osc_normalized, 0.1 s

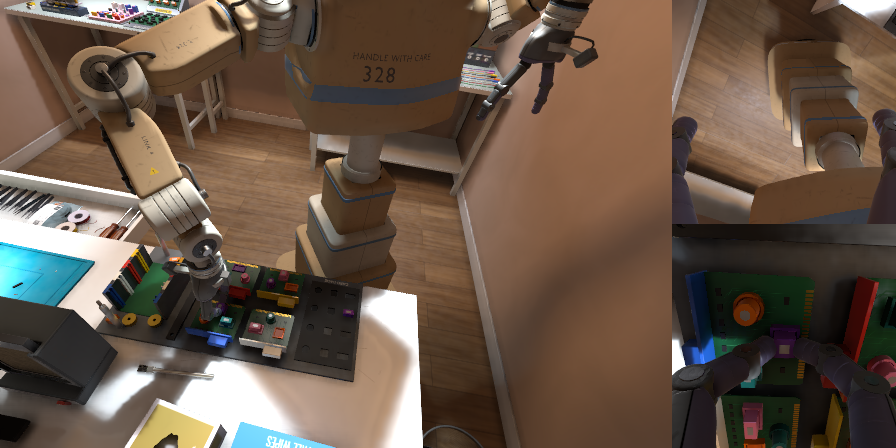R 297 -479 44, 0 0 -100, -86 51 0, 10, tips 0 -13 145, 0 13 146. L 281 144 438, 0 0 -100, 0 -100 0, 126, tips 0 75 146, 0 -74 147. Base. Camera 682 -431 689, -61 33 -72, 38 92 11

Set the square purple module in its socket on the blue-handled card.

[0.001, -0.002, 0.003, 0.000, 0.000, 0.000, 1.00, 0.000, -0.042, 0.021, 0.000, 0.071, 0.040, 0.000, 0.000, 0.000, 0.000, 0.000, 0.000, -1.00, 0.000, 0.000, 0.000, 0.000, 0.000, 0.000, 0.000, 0.000, 0.000]
